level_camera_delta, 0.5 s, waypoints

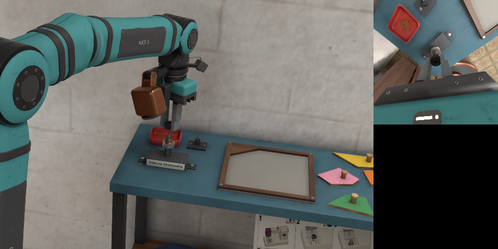R 8 673 1342, 0 100 0, 79 0 -62, 23. Camera 787, 3 45 89, 100 -7 0

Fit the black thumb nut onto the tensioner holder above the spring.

R501513500500500500478
